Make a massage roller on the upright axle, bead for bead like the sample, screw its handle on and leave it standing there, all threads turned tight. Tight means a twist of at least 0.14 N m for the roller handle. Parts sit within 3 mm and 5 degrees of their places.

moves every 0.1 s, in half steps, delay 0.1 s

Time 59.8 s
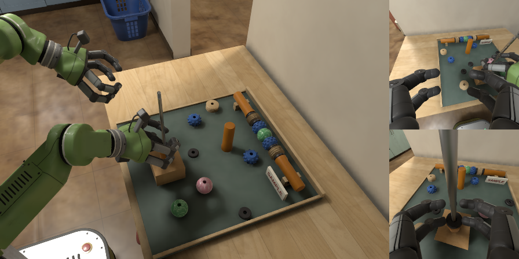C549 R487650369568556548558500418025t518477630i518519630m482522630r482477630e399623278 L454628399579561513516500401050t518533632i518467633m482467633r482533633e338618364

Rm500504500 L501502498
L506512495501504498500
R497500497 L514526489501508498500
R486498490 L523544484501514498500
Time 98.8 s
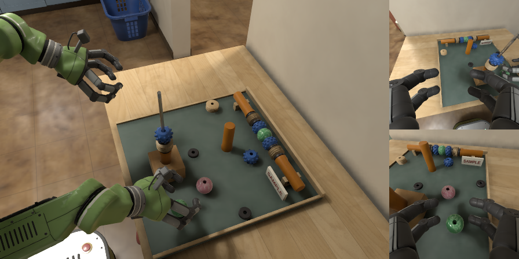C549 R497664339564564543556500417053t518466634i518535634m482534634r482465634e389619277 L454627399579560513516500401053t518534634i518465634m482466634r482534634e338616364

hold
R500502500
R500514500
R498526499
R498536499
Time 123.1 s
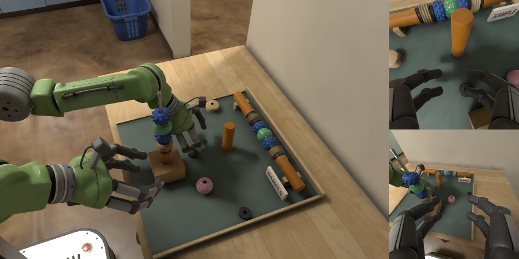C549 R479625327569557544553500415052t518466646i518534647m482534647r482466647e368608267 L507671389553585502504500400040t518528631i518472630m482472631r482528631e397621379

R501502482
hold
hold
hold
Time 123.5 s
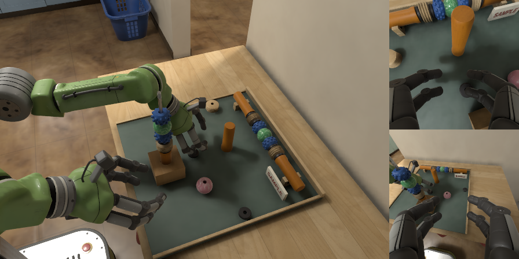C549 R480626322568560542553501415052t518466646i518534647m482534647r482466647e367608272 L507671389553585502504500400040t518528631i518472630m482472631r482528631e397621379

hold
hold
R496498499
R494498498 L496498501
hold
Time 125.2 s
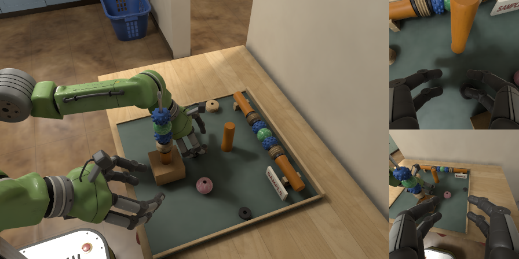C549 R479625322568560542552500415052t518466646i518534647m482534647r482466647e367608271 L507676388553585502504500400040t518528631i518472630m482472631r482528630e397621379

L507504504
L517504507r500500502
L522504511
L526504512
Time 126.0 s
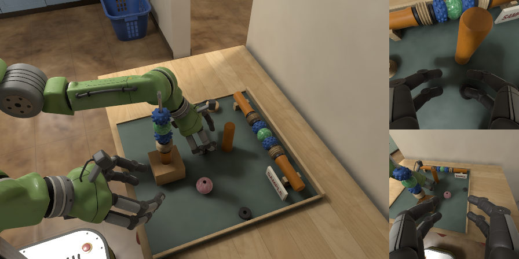C549 R479625322568560542552500415052t518466646i518534647m482534647r482466647e367608271 L514676391553585502504500400040t518528631i518472630m482472631r482527630e404619381

Lr500502502
hold
L498496499
L499480498501502498500r500502503
L500470492502504494500
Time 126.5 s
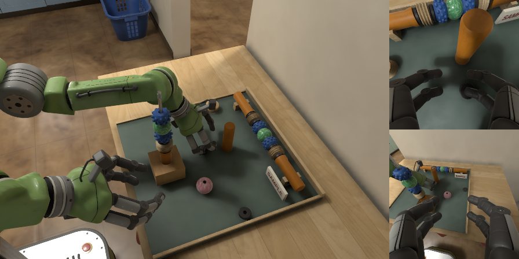C549 R479625322568560542552500415052t518466646i518534647m482534647r482466647e367608271 L514675391553585502504500400040t518528631i518472630m482472631r482528631e404619381

L498474485501508490500r500500499
L496482478501510484500r500499498
L496490472500512477500
L495492474499512477500r500499499
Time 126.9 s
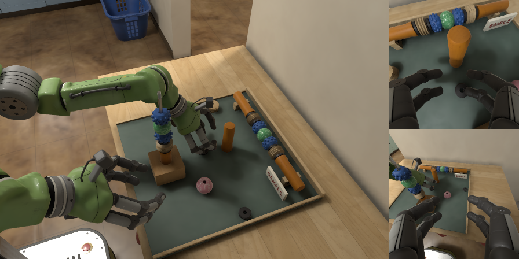C549 R480625322568560542552500415052t518466646i518534647m482534647r482466647e367608271 L514670388560580499498500400040t518528631i518472630m482472631r482529631e401620380

L495494480499510483500
L499494489500506487500
L500500494
L499504498499502496500
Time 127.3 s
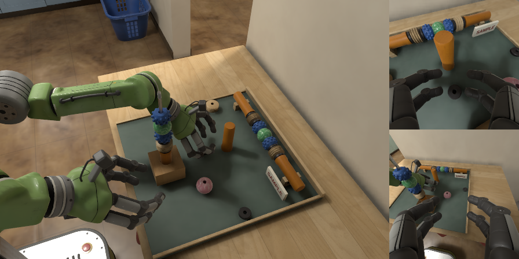C549 R479625322568560542552500415052t518466646i518534647m482534647r482466647e367608271 L514669384568573495492500400040t518528631i518472630m482472631r482528631e395623379

hold
hold
L498500499
hold
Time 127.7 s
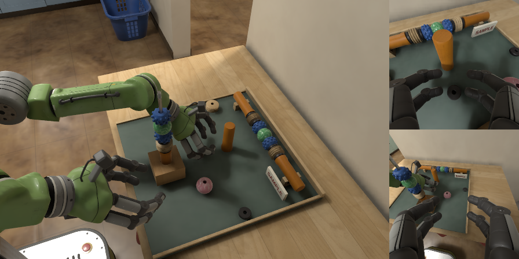C549 R479625322568560542552500415052t518466646i518534647m482534647r482466647e367608271 L514670384569572494491500400040t518528631i518472630m482472631r482528631e394623379

L498508499
L496520499
L496530499
L498528499
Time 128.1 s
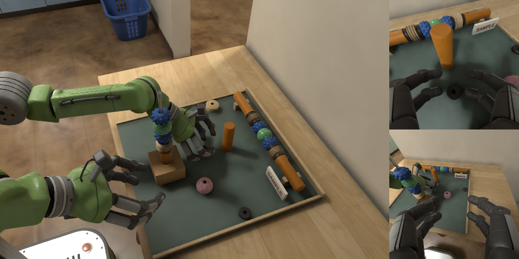C549 R479625322568560542552500415052t518466646i518534647m482534647r482466647e367608271 L514673383569572494491500400040t518528631i518472630m482472631r482528631e394624379

L498520501
hold
hold
Lt500497500i500503500m500503500r500497500
Lt500491500i500508500m500505500r500492500
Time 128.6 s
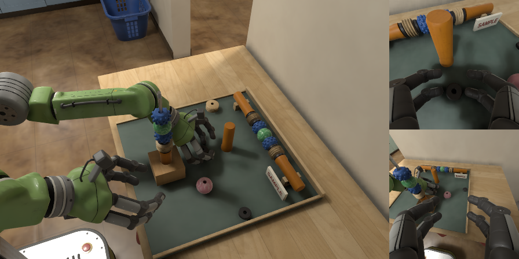C549 R479625322568560542552500415052t518466646i518534647m482534647r482466647e367608271 L514676384569572494491500400040t518528631i518472630m482473631r482528630e394624379

Lt500490500i500505500r500490500
Lt500497500i500505500m500505500r500495500
Lt500500499i500505500m500505500r500495500
Lt500501500m500505500
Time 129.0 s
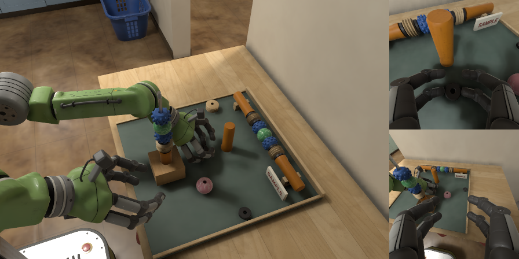C549 R479625322568560542552500415052t518466646i518534647m482534647r482466647e367608271 L514676384569572494491500400026t518520631i518478630m482475631r482521630e394624379

Lt500498500m500502500r500499500
Lt500499500i500501500
Lt500500499i500503499m500504498r500496498
Lt500500499m500505498r500495498
Lt500499499i500504498m500507498r500494498
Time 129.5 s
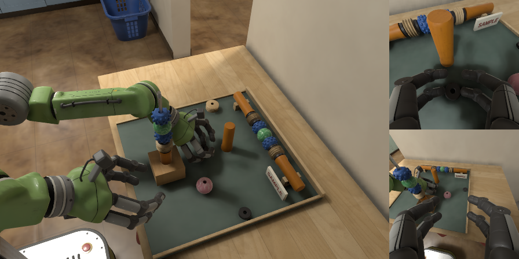C549 R479625322568560542552500415052t518466646i518534647m482534647r482466647e367608271 L514676384569572494491500400022t518520630i518482630m482476631r482520631e394624379

hold
hold
Li500501500
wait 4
L496490499
L496474501
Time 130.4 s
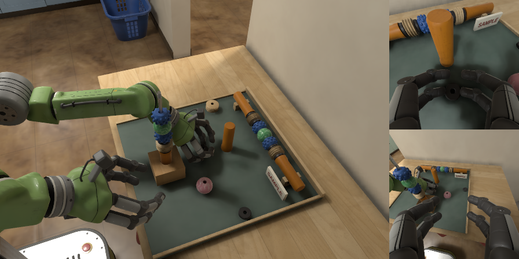C549 R479625322568560542552500415052t518466646i518534647m482534647r482466647e367608271 L514676384569572494491500400016t518519629i518486629m482477630r482519630e394624379

L491450508500502500500
L483436516
L474416526500502500500
L463408533500504500500
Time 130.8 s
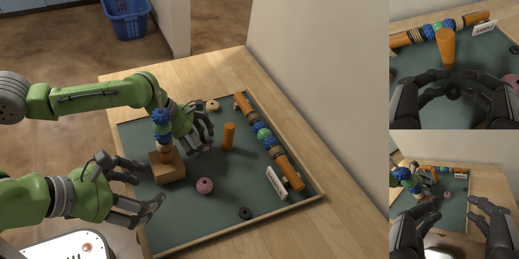C549 R480626322568560542553500415052t518466646i518534647m482534647r482466647e367608271 L512668385569572494490500400016t518519629i518486629m482478631r482519631e392623380

L458402538
L454404536500504500500
L451404533
L448404528
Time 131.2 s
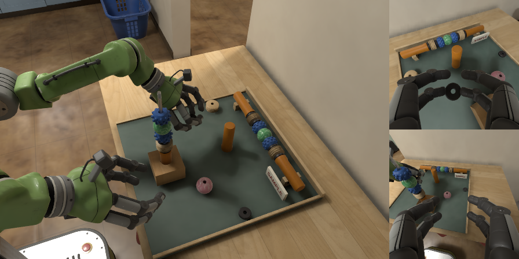C549 R479625322568560542553500415052t518466646i518534647m482534647r482466647e367608271 L504649392569572492488500401016t518519629i518486629m482478631r482519631e387621381

L447402518
L449402504e489484501
L451402483499498502500
L454406466499496502500
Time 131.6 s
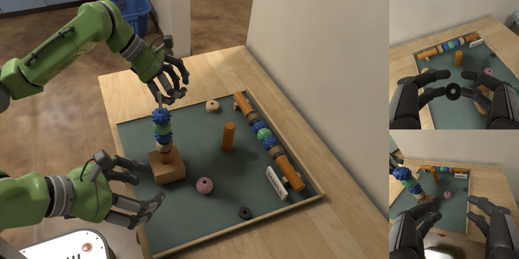C549 R479625322568560542553500415052t518466646i518534647m482534647r482466647e367608271 L494629396569572492488500401016t518519629i518486629m482478631r482519631e384617381

L462412445500496500500
L467422428500496500500
L474430417
L479438415499498502500
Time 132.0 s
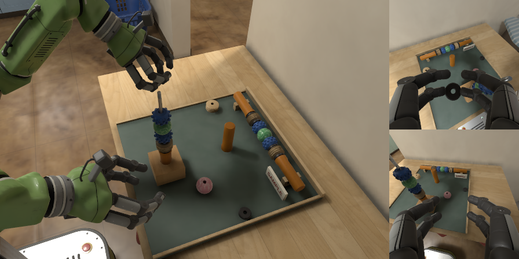C549 R479625322568560542552500415052t518466646i518534647m482534647r482466647e367608271 L486612386570572494491501400016t518519629i518486629m482478631r482519631e382613379

L485452423
L489466436
L494478457
L496486472498500499500
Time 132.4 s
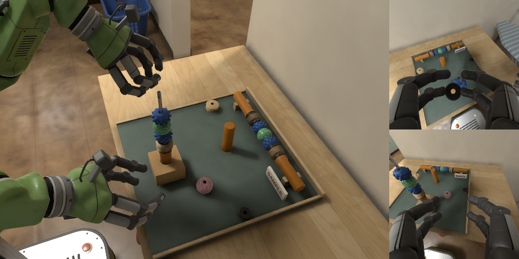C549 R479625322568560542552500415052t518466646i518534647m482534647r482466647e367608271 L483602372569572495492501400016t518519629i518486629m482478631r482519631e383609376

L498492487
L497496495500500500500
hold
hold
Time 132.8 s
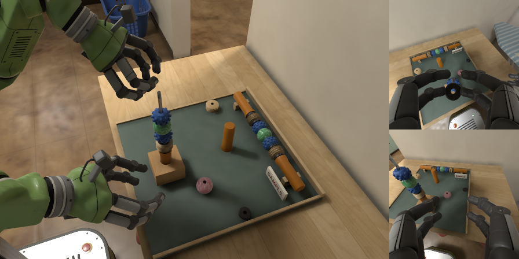C549 R479625322568560542552500415052t518466646i518534647m482534647r482466647e367608271 L482600367569572495492500400016t518519629i518486629m482478631r482519631e383608375

L506500500e509504498
L515500498e517502499
L523500499e521500498
L528502498e521496498
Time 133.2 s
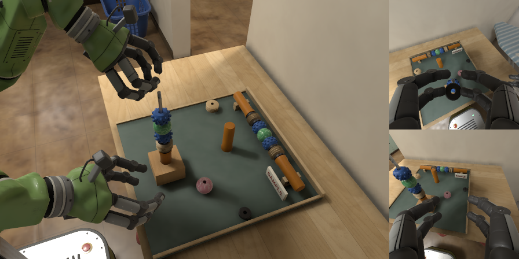C549 R479626322568560542552500415052t518466646i518534647m482534647r482466647e367609272 L483600367569572495492500400016t518519629i518486629m482478631r482519631e385608375

Re500498500 L523506499e519502499
L517508499
L506510500
L500514500
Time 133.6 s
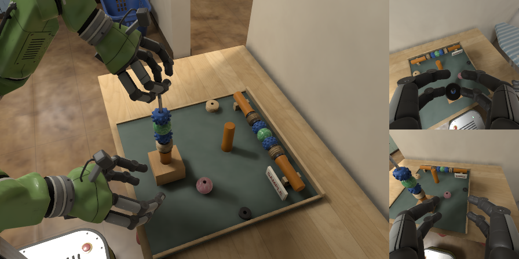C549 R479625322568560542552500415052t518466646i518534647m482534647r482466647e367609271 L488601366569572495492500400016t518519629i518486629m482478631r482519631e389608375

L496516501
L498514499
L498510499
hold
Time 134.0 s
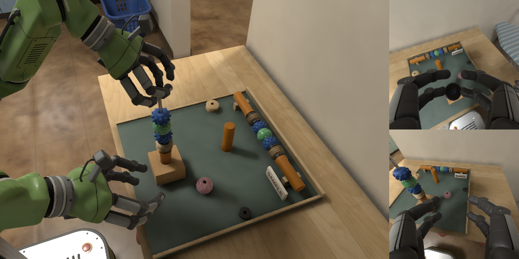C549 R479625322568560542552500415052t518466646i518534647m482534647r482466647e367609271 L489603366569572495492500400016t518519629i518486629m482478631r482519631e388609375

hold
hold
L498500501
L498516501
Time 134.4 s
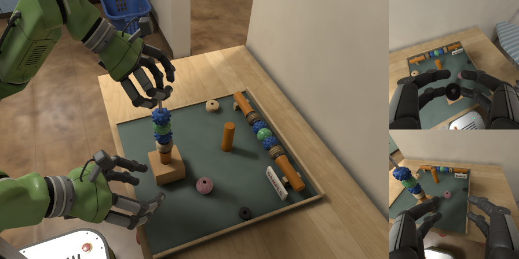C549 R479625322568560542552500415052t518466646i518534647m482534647r482466647e367609271 L489604366569572495492500400016t518519629i518486629m482478631r482519631e387610375

L500536500
L500550500
L498554499
L498544499
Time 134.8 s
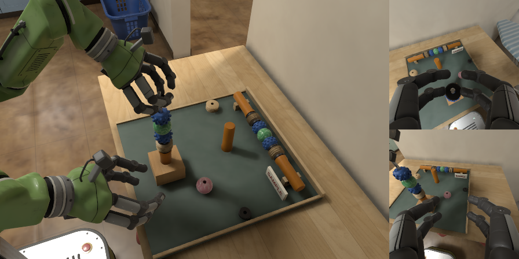C549 R479625322568560542552500415052t518466646i518534647m482534647r482466647e367609271 L489609366569572495492500400016t518519629i518486629m482478631r482519631e385612375

L498528499
L500512500
hold
hold
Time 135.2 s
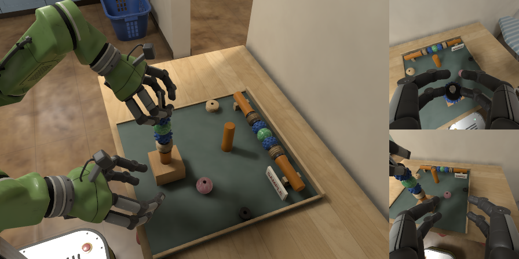C549 R479625322568560542552500415052t518466646i518534647m482534647r482466647e367609271 L489617366569572495492500400016t518519629i518486629m482478631r482519631e382615375

hold
Lt500501500i500498500m500504498r500496498
Lt500506501i500492501m500499499r500503499
Lt500511503i500485502m500493500r500510500
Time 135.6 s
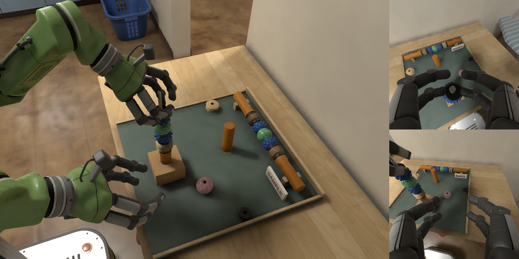C549 R479625322568560542552500415052t518466646i518534647m482534647r482466647e367609271 L489617366569572495492500400018t518519629i518485629m482478631r482519631e382615375

Lt500511501i500484501m500491500r500512500
Li500489501m500492500
hold
hold
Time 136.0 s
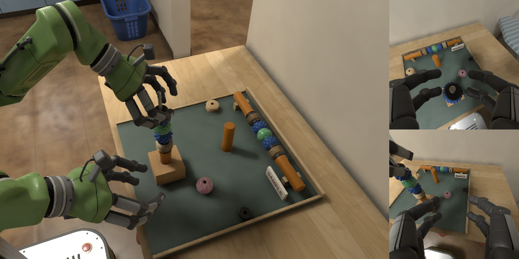C549 R479625322568560542552500415052t518466646i518534647m482534647r482466647e367609271 L489617366569572495492500400045t518531631i518470630m482469631r482531631e382615375

L496500501
L482498503
L466496509
L451494523499502498500
L448494541499504496500
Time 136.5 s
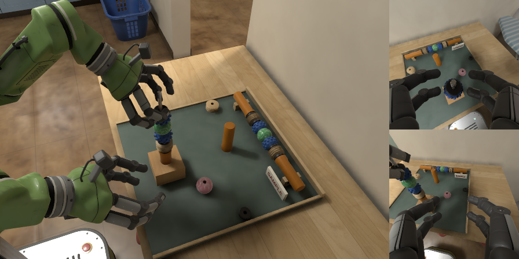C549 R480626322568560542553500415052t518466646i518534647m482534647r482466647e367609271 L486617367569572495492500400046t518531631i518469631m482468630r482532630e379615376

L464500565500504494500
L488510582500504494500
L517524591500500494500
L538536590500496494500
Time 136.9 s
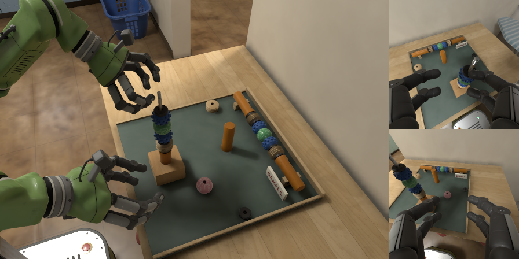C549 R479625322568560542553500415052t518466646i518534647m482534647r482466647e367609272 L479617379572569492489500401046t518531631i518469631m482468630r482532630e370616377

L552548584500492494500
L558552578500488494500
L560556572502486494500
L560558566501486496500
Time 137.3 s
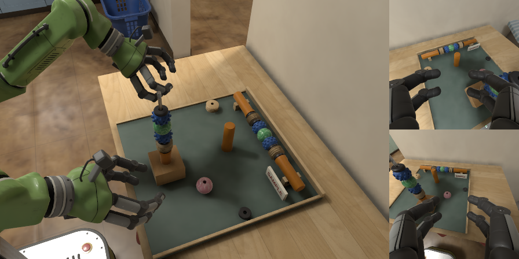C549 R479625322568560542552500415052t518466646i518534647m482534647r482466647e367609271 L487624394574566494492499400046t518531631i518469631m482468630r482532630e376619379

L563562562501488496500
L564562560502488494500
L564564560502488494500
L564566558502490494500
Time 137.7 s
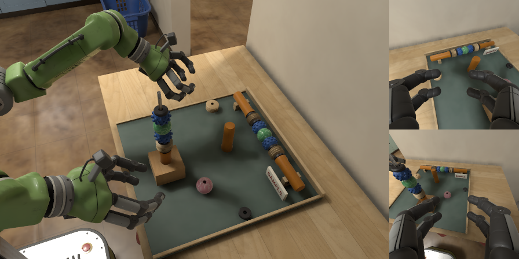C549 R479625322568560542552500415052t518466646i518534647m482534647r482466647e367609271 L501638410577564501502500400046t518531631i518469631m482468630r482532630e385621383

L563566556502490494500
L561568553501490496500
L554566543501492496500
L544560536501492496500
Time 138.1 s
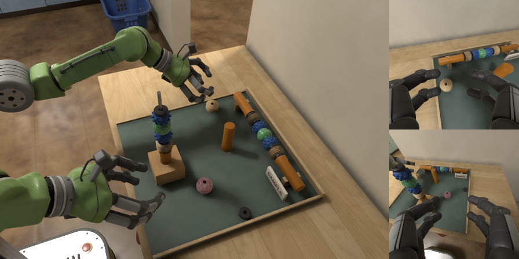C549 R479625322568560542552500415052t518466646i518534647m482534647r482466647e367609271 L514652422578562506508500400046t518531631i518469631m482468630r482532630e395621388

L527550522
L516534511
L506522502
L502512499
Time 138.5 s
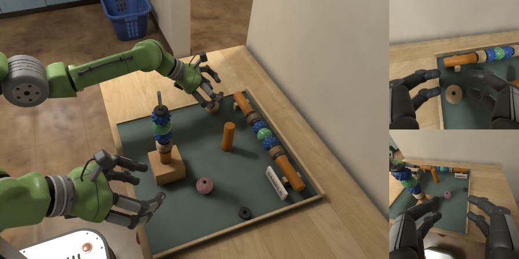C549 R480625322568560542552500415052t518466646i518534647m482534647r482466647e367609271 L521663428579561509512500401046t518531631i518469631m482468630r482532630e401620391

L501508498
hold
hold
hold
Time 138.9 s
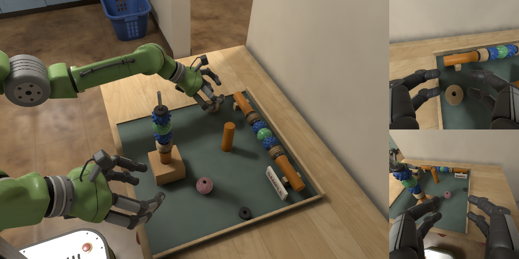C549 R479625322568560542552500415052t518466646i518534647m482534647r482466647e367609271 L522665428579560509512500401046t518531631i518469631m482468630r482532630e402620391

hold
hold
hold
L499496498
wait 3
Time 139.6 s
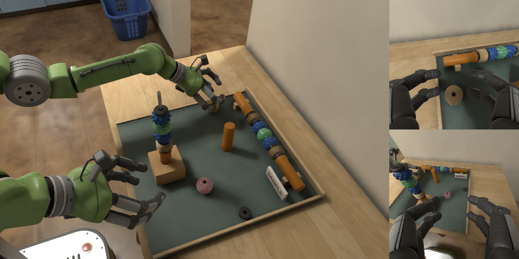C549 R479625322568560542552500415052t518466646i518534647m482534647r482466647e367609271 L522664428579560509512500401046t518531631i518469631m482468630r482532630e402620391

L498512499
L498524499
L498530499
L498530499501498498500
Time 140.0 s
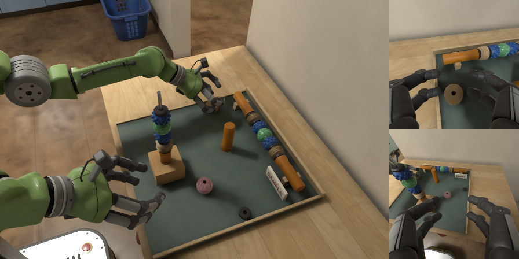C549 R479625322568560542552500415052t518466646i518534647m482534647r482466647e367609271 L522667428579560509512500401046t518531631i518469631m482468630r482532630e402621391

L498526499
L496520499
hold
L498502499
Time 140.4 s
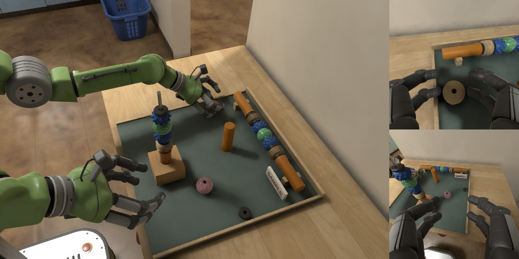C549 R479625322568560542552500415052t518466646i518534647m482534647r482466647e367609271 L522672428579560510513500401046t518531631i518469631m482468630r482532630e402621391

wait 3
Lt500498500i500503500m500503500r500497500
L498498499500502500500t500493500i500505500m500508500r500492500
Lt500490500i500505500m500510500r500490500
L498498499500500500500t500495500i500505500m500505500r500495500
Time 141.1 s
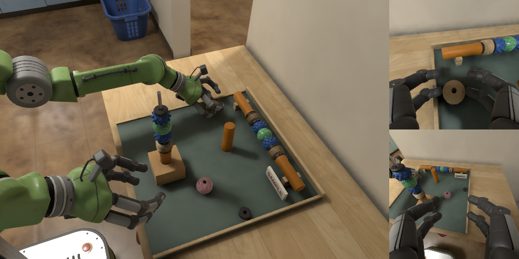C549 R479625322568560542552500415052t518466646i518534647m482534647r482466647e367609271 L522673428579560510512500401039t518527631i518472631m482472630r482528631e402621391

Lt500498500i500505500m500499500r500501500
Lt500499500i500505500
hold
Lt500498500
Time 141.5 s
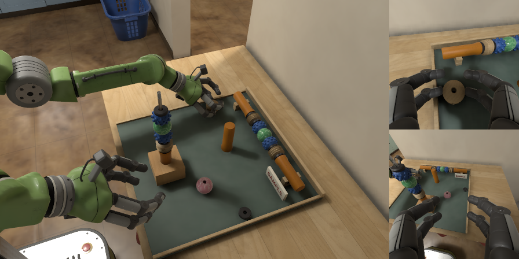C549 R479625322568560542552500415052t518466646i518534647m482534647r482466647e367609271 L522673428579560510512500401030t518523631i518477631m482472631r482527631e402621391

Lt500501499i500502499m500504499r500496499
Lt500499498i500505497m500508497r500492497
Lt500497498i500508496m500511496r500489496
hold
Lt500498499
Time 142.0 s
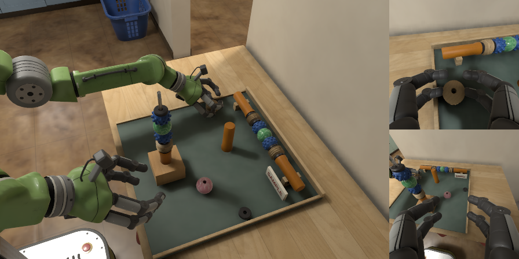C549 R479625322568560542552500415052t518466646i518534647m482534647r482466647e367609271 L522673428579560510512500401020t518520629i518484627m482474630r482526630e402621391

L498496499
L498486499
L494470498
L487450494
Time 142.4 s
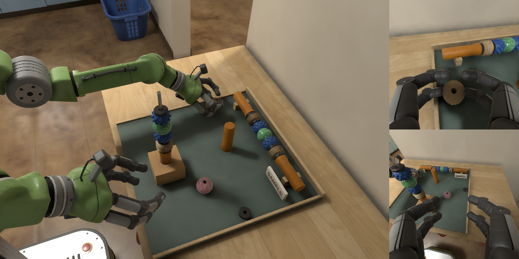C549 R479625322568560542552500415052t518466646i518534647m482534647r482466647e367609271 L522671428579560510512500401016t518519628i518487627m482474630r482526630e402621391

L476436489
L462420480
L448412472e452508478
L440410464500502500500e447508474
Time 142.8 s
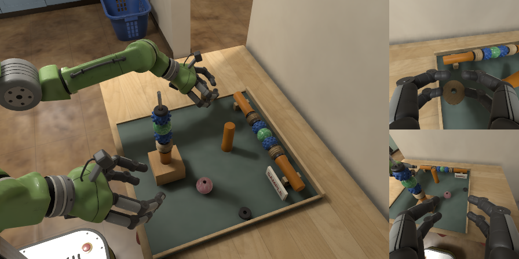C549 R480626322568560542553500415052t518466646i518534647m482534647r482466647e367609271 L516657425579560510512500401016t518519628i518487627m482474630r482526630e397621389

L437412459e447506474
L439416453500500500500
L439420447
L440422441
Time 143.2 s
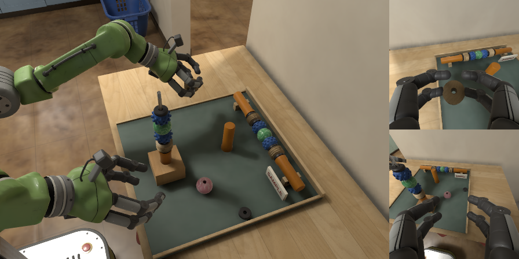C549 R479625322568560542552500415052t518466646i518534647m482534647r482466647e367609271 L504640417580560510512501401016t518519628i518487627m482474630r482526630e386623384

L444424436
L449426431500500500500
L453428426
L457430421
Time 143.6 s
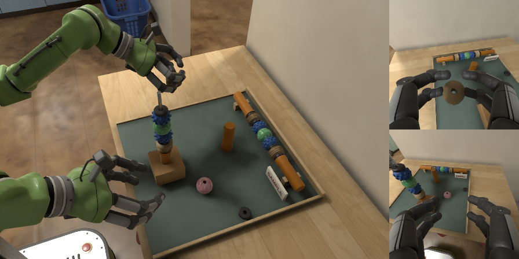C549 R479625322568560542552500415052t518466646i518534647m482534647r482466647e367609271 L492625404580560511513501401016t518519628i518487627m482474630r482526630e377621379

L460432417
L463434414
L465436413499502502500
L468438411499504502500
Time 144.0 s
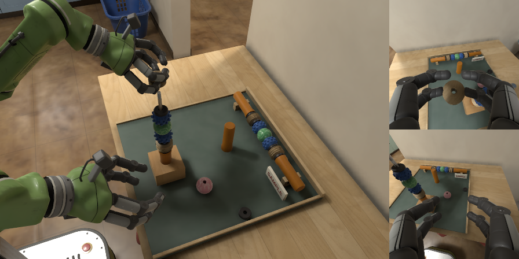C549 R479625322568560542552500415052t518466646i518534647m482534647r482466647e367609271 L485613390580559511513501401016t518519628i518487627m482474630r482526630e371618377

L471440414
L474448424498504499500
L481458438e514488494
L488474457e514492494
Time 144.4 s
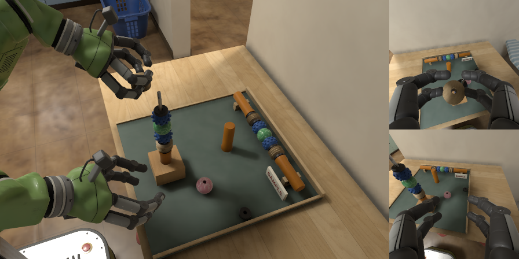C549 R479625322568560542552500415052t518466646i518534647m482534647r482466647e367609271 L478600371580560509511501401016t518519628i518487627m482474630r482526630e372614376

L491482472499502502500e512496495
L496492486
R500500500
hold
